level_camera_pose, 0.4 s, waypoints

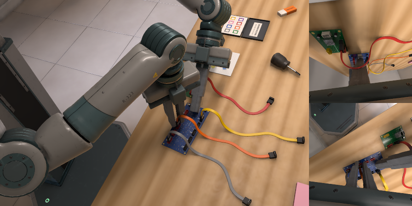R -40 649 439, 0 100 0, 90 0 43, 14. L 12 657 478, -28 65 -71, 92 -2 -38, 0. Camera 683, -12 79 61, 99 15 0
R490662360500600500590500543014 L503664370472565429592498462000

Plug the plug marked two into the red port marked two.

R488661355501600500590499543000 L502670370472568433592500462000
